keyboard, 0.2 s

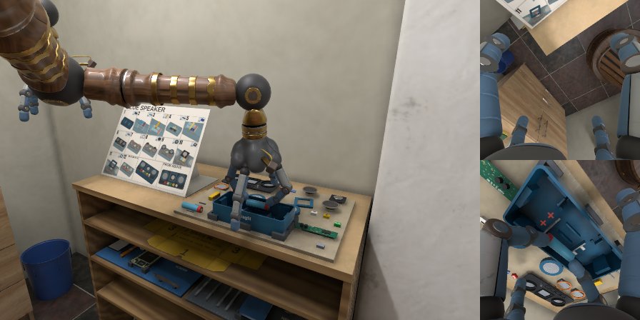R 50 315 665, 7 99 12, -87 0 49, 52, tips 0 -36 168, 117 0 176, 0 36 169, -116 0 177. L -567 111 874, 0 100 0, 95 0 -30, 195, tips 0 110 179, 110 0 179, 0 -110 179, -110 0 179. Camera 373, 0 29 96, 100 -1 0

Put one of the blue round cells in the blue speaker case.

R> a1 f8 w1 x15
